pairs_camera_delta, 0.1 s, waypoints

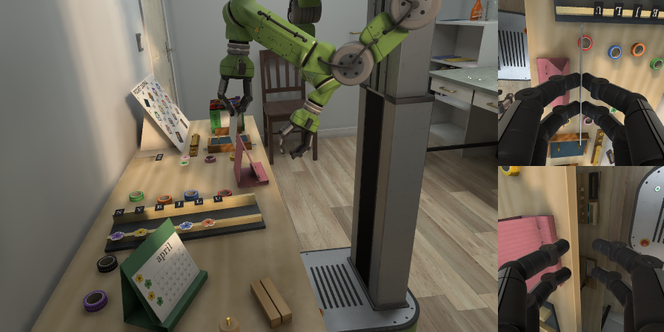R 132 -51 1195, -44 84 32, 89 38 24, 24, tips 19 -20 147, 18 20 147, -18 20 147, -18 -20 147. L -43 -156 997, -9 93 37, -98 -3 -18, 0, tips 19 5 146, 18 -6 146, -18 -6 146, -18 6 146. Base. Camera 503, -7 -91 -40

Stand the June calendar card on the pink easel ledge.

R: position x=-1 y=+0 z=+0 rotation rx=-0.4 ry=-0.4 rz=-0.2 grip=-1 thumb thumb_x=+0 thumb_y=+0 thumb_z=+0 index index_x=+0 index_y=+0 index_z=+0 middle middle_x=+0 middle_y=+1 middle_z=+0 ring ring_x=+0 ring_y=+0 ring_z=+0 | L: position x=+36 y=-21 z=+67 rotation rx=+0.4 ry=+0.0 rz=-0.4 thumb thumb_x=+0 thumb_y=-15 thumb_z=-8 index index_x=+0 index_y=+21 index_z=-12 middle middle_x=+0 middle_y=+21 middle_z=-12 ring ring_x=+0 ring_y=-20 ring_z=-11 | base forward=+0 left=+0 turn_left=+0.0
